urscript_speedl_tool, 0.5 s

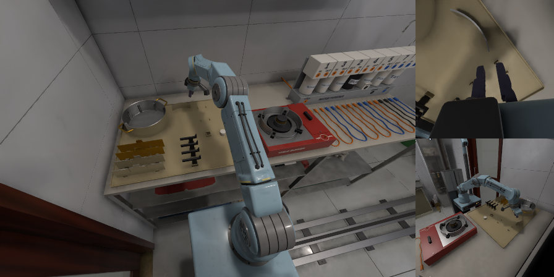R -100 526 764, -26 95 16, 35 -6 94, 19. Base. Head -12 51. Camera 648, 0 77 64, 100 0 0

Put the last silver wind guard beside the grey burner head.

speedl(in_tool([0.032, 0.005, 0.103, -0.03, 0.08, -0.25]), a=5)
rq_move(188)
set_base([0.000, 0.000, 0.000])
set_head([0.00, 0.00])
